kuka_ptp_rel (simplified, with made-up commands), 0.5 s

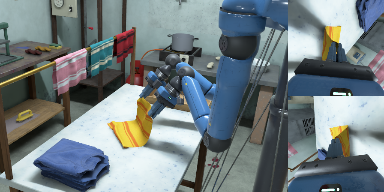R joints -6 0 123 18 -88 -114, 516 -103 142, 52 36 -78, -64 -45 -63, 2. L joints -47 -2 126 -40 -112 -27, 403 62 143, 51 33 -79, 64 47 61, 8. Torso joints 670. Base. Camera -15 1239 759, 33 -86 -39, -92 -38 5

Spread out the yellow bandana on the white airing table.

R: PTP_REL {A1 -3.23, A2 10.63, A3 -1.11, A4 -0.57, A5 -4.64, A6 5.44}
R: GRIP(1.2)
L: PTP_REL {A1 5.01, A2 5.47, A3 3.35, A4 -8.32, A5 0.78, A6 -12.84}
L: GRIP(5.2)
